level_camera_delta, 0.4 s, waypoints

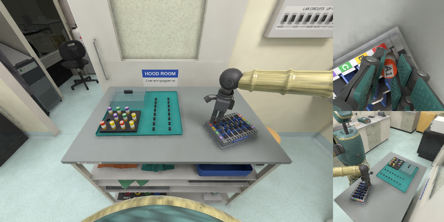R 260 474 469, 0 100 1, 42 -1 91, 19. Head 11 42. Camera 554, 0 66 75, 100 0 0

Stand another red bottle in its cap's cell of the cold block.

R500499500500500500510 E500500
